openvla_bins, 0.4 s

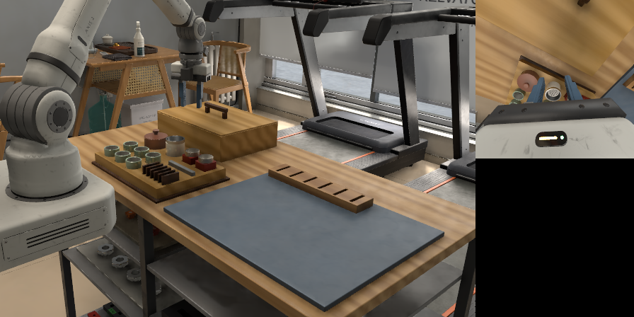R -142 -169 1531, -3 93 35, 96 12 -25, 40. Base. Camera 554, 2 -94 -35

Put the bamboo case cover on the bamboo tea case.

143 116 159 128 74 107 93 128 128 128
